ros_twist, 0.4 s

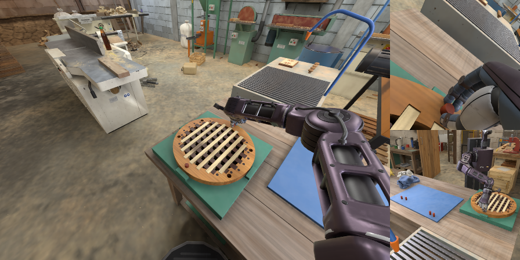R 649 -188 77, 11 3 -99, 73 -68 6, 10, tips 13 27 104, 20 50 105, 6 48 105, -8 34 53, -18 33 48. Base. Camera 133 0 538, 71 1 -70, 2 -100 0

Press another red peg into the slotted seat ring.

twist: {linear: {x: 0.001, y: 0.000, z: 0.008}, angular: {x: 0.00, y: 0.00, z: 0.00}}
gripper: {position: 0.000}
thumb: {thumb_x: 0.000, thumb_y: 0.000, thumb_z: 0.000}
index: {index_x: -0.001, index_y: -0.003, index_z: 0.000}
middle: {middle_x: 0.000, middle_y: 0.000, middle_z: 0.000}
ring: {ring_x: -0.002, ring_y: 0.002, ring_z: -0.008}
little: {little_x: 0.001, little_y: 0.003, little_z: -0.005}
cmd_vel: {linear: {x: 0.000, y: 0.000}, angular: {z: 0.000}}
